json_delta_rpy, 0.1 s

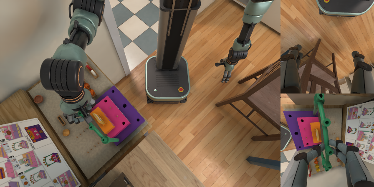R 511 -408 1082, 20 -22 -95, 62 -72 30, 6, tips 0 -13 145, 12 11 146, -12 11 145. L 144 333 625, -4 12 -99, -100 1 4, 126, tips 0 75 145, 12 -74 147, -12 -74 147. Base. Camera 600 -170 1592, -30 -6 -95, 0 100 -7

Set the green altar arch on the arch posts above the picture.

{"right": {"position": {"x": 0.0, "y": 0.0, "z": -1.5}, "grip": 0.00}}
